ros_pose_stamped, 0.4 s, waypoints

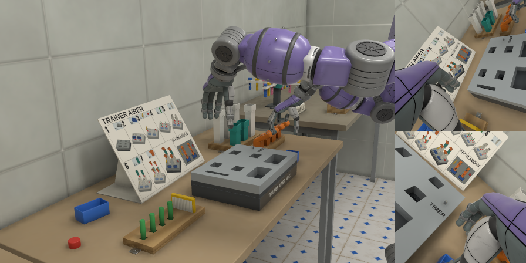R 473 -214 147, -2 2 -100, 99 -12 -3, 62, tips 15 8 125, 24 85 126, 6 85 126, -10 40 66. L 628 238 303, 0 0 -100, -51 86 0, 96, tips 15 12 123, 21 -106 124, 4 -106 125, -13 -107 122. Base. Camera 450 1260 563, 22 -94 -27, -97 -22 -4
right_pose: {position: {x: 0.4733, y: -0.2136, z: 0.1469}, orientation: {x: -0.749, y: -0.663, z: 0.003, w: 0.015}}
right_gripper: {position: 0.0619}
right_thumb: {thumb_x: 0.0153, thumb_y: 0.0081, thumb_z: 0.1248}
right_index: {index_x: 0.0238, index_y: 0.0852, index_z: 0.1256}
right_middle: {middle_x: 0.0062, middle_y: 0.0848, middle_z: 0.1257}
right_ring: {ring_x: -0.0098, ring_y: 0.0402, ring_z: 0.0657}
left_pose: {position: {x: 0.6277, y: 0.2380, z: 0.3030}, orientation: {x: -0.263, y: 0.965, z: 0.001, w: 0.000}}
left_gripper: {position: 0.0960}
left_thumb: {thumb_x: 0.0151, thumb_y: 0.0120, thumb_z: 0.1231}
left_index: {index_x: 0.0211, index_y: -0.1057, index_z: 0.1242}
left_middle: {middle_x: 0.0040, middle_y: -0.1062, middle_z: 0.1253}
left_ring: {ring_x: -0.0125, ring_y: -0.1069, ring_z: 0.1215}
base: {forward: 0.0000, left: 0.0000, turn_left: 0.000}

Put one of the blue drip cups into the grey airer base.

right_pose: {position: {x: 0.4525, y: -0.2700, z: 0.0909}, orientation: {x: -0.805, y: -0.593, z: 0.002, w: -0.001}}
right_gripper: {position: 0.0617}
right_thumb: {thumb_x: 0.0154, thumb_y: 0.0082, thumb_z: 0.1248}
right_index: {index_x: 0.0238, index_y: 0.0854, index_z: 0.1256}
right_middle: {middle_x: 0.0062, middle_y: 0.0850, middle_z: 0.1258}
right_ring: {ring_x: -0.0098, ring_y: 0.0406, ring_z: 0.0659}
left_pose: {position: {x: 0.6276, y: 0.2380, z: 0.3021}, orientation: {x: -0.263, y: 0.965, z: 0.001, w: 0.000}}
